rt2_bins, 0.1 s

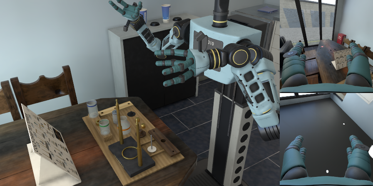R 390 -245 724, 52 58 63, -59 77 -24, 112, tips 19 -66 131, 19 66 131, -19 66 131, -19 -66 131. L 518 270 645, 93 -37 -7, -37 -93 2, 112, tips 19 66 131, 19 -66 131, -19 -66 131, -19 66 131. Base. Camera 900 886 992, -38 -77 -51, -88 47 -6

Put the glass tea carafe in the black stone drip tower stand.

0 152 114 100 198 160 159 0 128 128 128 128 128 128 128 128 128 128 128 128 128 128 128 128 128 128 0 128 128 128 128 128 128 128 128 128 128 128 128 128 128 128
